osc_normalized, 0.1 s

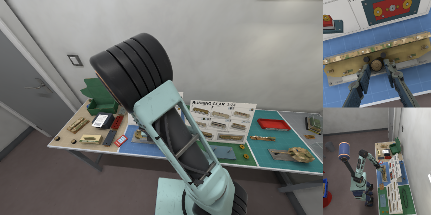R 365 235 70, 30 0 -95, 1 -100 0, 35. Base. Head 6 46. Camera 0 143 747, 69 7 -72, 10 -100 0

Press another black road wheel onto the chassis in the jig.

[0.007, -0.012, 0.087, 0.000, 0.000, 0.014, 0.34, 0.000, 0.000, 0.000, 0.000, 0.000]
